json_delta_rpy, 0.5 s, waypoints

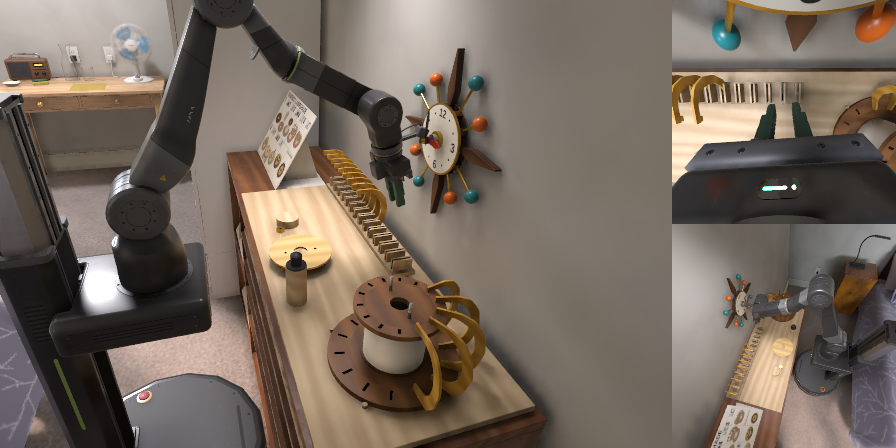R 629 -40 214, 29 2 -96, 8 -100 0, 23. Base. Camera 196 -855 655, 28 82 -49, 95 -31 4

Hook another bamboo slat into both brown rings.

{"arm": {"position": {"x": 8.0, "y": 157.6, "z": -7.7}, "rotation": {"roll": 0.3, "pitch": 0.1, "yaw": -4.2}}, "base": {"forward": -0.1, "left": 0.1, "turn_left": 0.0}}
